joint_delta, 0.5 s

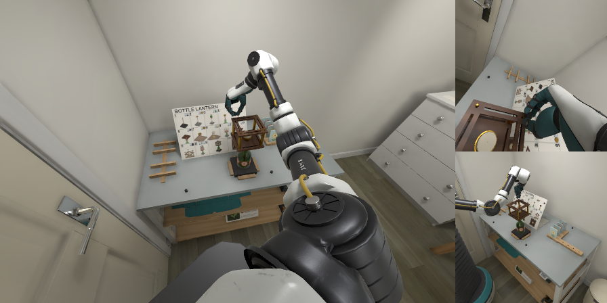R joints 46 51 76 73 -101 -46, 504 -495 1067, 0 -1 -100, 71 71 0, 7, tips 15 35 124, 24 56 125, 6 57 125, -10 43 56, -22 42 51. Torso joints 374. Base. Head -41 46. Camera 63 -59 1476, 51 -45 -73, -66 -75 1

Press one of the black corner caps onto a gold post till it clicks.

R477499498503521490493t500510497i499495498m501495498r500499500l500500500 B500500500
